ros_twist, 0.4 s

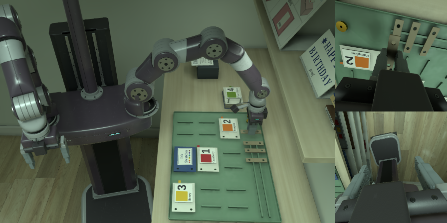R 327 -123 309, 0 0 -100, 0 -100 0, 94. L 139 626 88, 0 -1 -100, 97 -23 1, 19. Base. Camera 1040 132 1122, -72 12 -69, 18 98 -3

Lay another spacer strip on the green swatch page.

right_twist: {linear: {x: -0.001, y: -0.001, z: 0.000}, angular: {x: 0.00, y: 0.00, z: 0.00}}
right_gripper: {position: 0.094}
left_twist: {linear: {x: -0.280, y: 0.033, z: -0.001}, angular: {x: -0.01, y: 0.01, z: 0.02}}
left_gripper: {position: 0.016}
cmd_vel: {linear: {x: 0.000, y: 0.000}, angular: {z: 0.000}}
